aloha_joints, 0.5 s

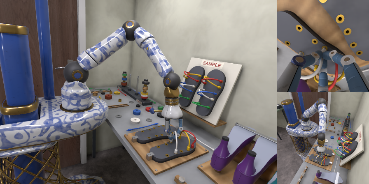R joints 4 45 -47 108 42 36 -88, 413 -332 68, 3 -20 -98, 96 27 -2, 2, tips 0 -9 148, 7 4 145, -9 7 149. Torso joints 534. Base. Camera -55 -769 451, 50 82 -29, 86 -49 9
[0.070, 0.783, -0.813, 1.886, 0.737, 0.623, -1.544, 0.02, 0.000, -0.009, 0.148, 0.007, 0.004, 0.145, -0.009, 0.007, 0.149, 0.534, 0.000, 0.000, 0.000]

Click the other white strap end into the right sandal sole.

[0.196, 0.825, -0.755, 1.761, 0.725, 0.822, -1.561, 0.00, 0.000, 0.001, 0.143, 0.001, 0.001, 0.143, 0.003, -0.002, 0.142, 0.534, 0.000, 0.000, 0.000]
